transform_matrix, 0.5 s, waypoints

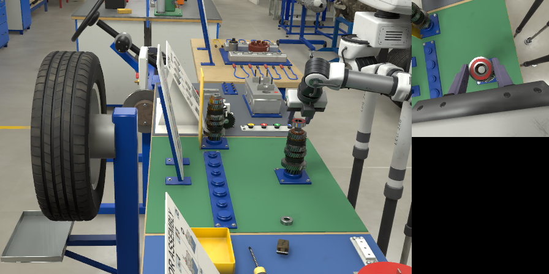R 466 165 198, 0 -57 -82, -100 0 0, 46. Base. Camera 883 1626 748, -8 -92 -38, -100 8 4
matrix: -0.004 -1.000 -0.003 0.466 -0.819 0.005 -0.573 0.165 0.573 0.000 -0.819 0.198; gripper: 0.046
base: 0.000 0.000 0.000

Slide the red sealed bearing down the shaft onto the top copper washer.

matrix: -0.004 -1.000 -0.003 0.466 -0.820 0.005 -0.573 0.166 0.573 0.000 -0.820 0.178; gripper: 0.036
